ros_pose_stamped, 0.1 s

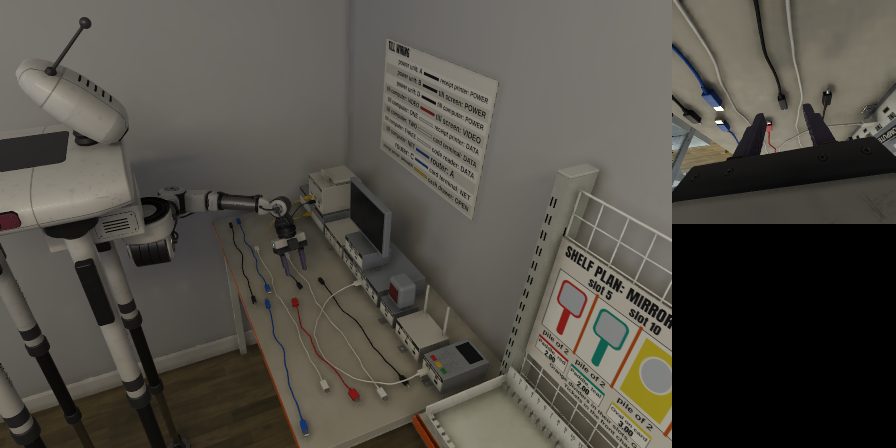R 661 91 860, 6 -42 -91, 99 11 1, 52. Base. Camera 290 -1094 1850, 34 77 -55, 92 -40 0
pose: {position: {x: 0.6609, y: 0.0907, z: 0.8595}, orientation: {x: 0.650, y: 0.728, z: -0.142, w: 0.165}}
gripper: {position: 0.0518}
base: {forward: 0.0000, left: 0.0000, turn_left: 0.000}

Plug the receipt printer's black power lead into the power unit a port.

pose: {position: {x: 0.6598, y: 0.0881, z: 0.8569}, orientation: {x: 0.656, y: 0.722, z: -0.144, w: 0.164}}
base: {forward: 0.0002, left: 0.0001, turn_left: 0.000}
